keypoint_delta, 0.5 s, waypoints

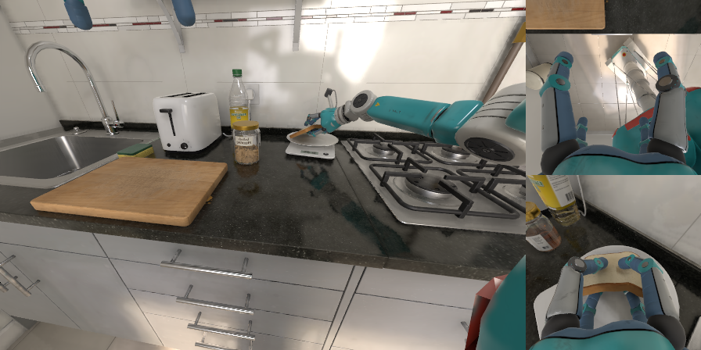R 185 176 706, -54 46 71, 76 63 17, 24, tips 0 -20 123, 19 0 123, 0 18 123, -18 0 122. L -125 -49 159, 0 100 0, 80 0 60, 126, tips 0 73 123, 73 0 123, 0 -73 123, -73 0 123. Camera 255, 0 48 88, 100 0 0

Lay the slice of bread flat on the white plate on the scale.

R494484508505559470549566457t500491500i510500500m500511500r490500500 L500500500
